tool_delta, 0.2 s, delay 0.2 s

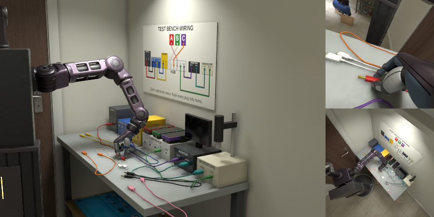R -174 511 1552, 7 95 -30, -98 0 -22, 0, tips 13 31 104, 18 49 107, 6 37 58, -8 34 52, -17 34 46. Base. Camera 523, 0 19 98, 100 0 0

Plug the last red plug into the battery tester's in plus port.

R500500502500500500500t502513495i499481493m500500497r500500497l500500497 B500500500
